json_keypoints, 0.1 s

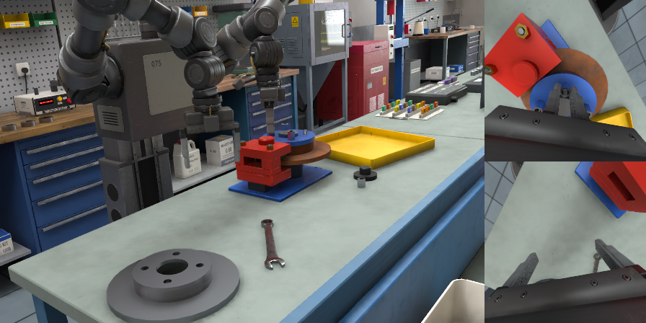R 419 -160 140, 0 -1 -100, 59 80 -1, 110. L 387 115 155, 0 0 -100, -62 79 0, 18. Base. Camera 1211 -940 459, -64 72 -29, 76 65 -7
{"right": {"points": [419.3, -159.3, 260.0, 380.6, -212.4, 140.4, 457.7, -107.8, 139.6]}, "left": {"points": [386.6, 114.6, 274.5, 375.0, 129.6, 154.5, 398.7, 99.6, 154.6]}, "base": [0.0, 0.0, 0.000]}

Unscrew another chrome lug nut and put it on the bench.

{"right": {"points": [419.4, -159.8, 260.1, 380.8, -212.9, 140.5, 457.9, -108.2, 139.8]}, "left": {"points": [386.6, 113.4, 275.2, 373.1, 119.6, 155.2, 400.7, 107.4, 155.2]}, "base": [-0.1, 0.0, 0.000]}
